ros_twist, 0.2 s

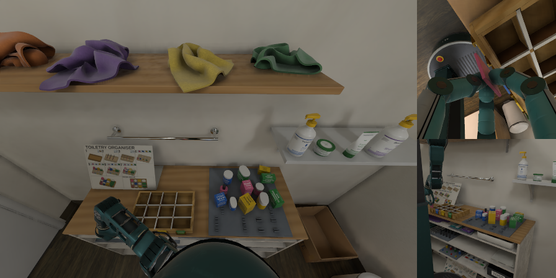R 241 416 96, 11 -20 -97, 59 -77 23, 0, tips 0 -6 151, 10 6 153, -6 3 151. Base. Head 8 44. Camera 111 11 884, 71 10 -69, 14 -99 0

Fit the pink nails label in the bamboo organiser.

twist: {linear: {x: 0.005, y: 0.006, z: -0.064}, angular: {x: 0.16, y: -0.16, z: 0.04}}
gripper: {position: 0.020}
thumb: {thumb_x: 0.000, thumb_y: 0.000, thumb_z: 0.000}
index: {index_x: 0.000, index_y: 0.000, index_z: 0.000}
middle: {middle_x: 0.000, middle_y: 0.000, middle_z: 0.000}
cmd_vel: {linear: {x: 0.000, y: 0.000}, angular: {z: 0.00}}
head: {pan: 0.00, tilt: 0.00}
